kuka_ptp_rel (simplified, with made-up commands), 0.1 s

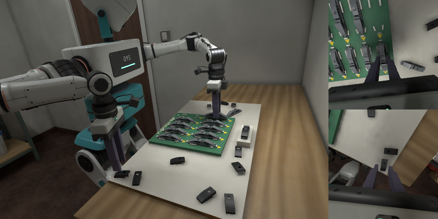R joints 123 85 -125 141 -90 87 36, 282 -316 64, 0 0 -100, 31 -95 0, 34. L joints 97 28 -102 89 96 -81 -122, 496 120 53, 0 0 -100, 4 100 0, 22. Torso joints 302. Base. Camera 667 -684 426, -44 82 -37, 89 43 -12

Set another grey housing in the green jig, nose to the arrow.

L: PTP_REL {A1 -0.32, A2 -0.07, A3 -0.10, A4 -0.13, A5 -0.26, A6 0.26, A7 -0.03}
L: GRIP(0.0)
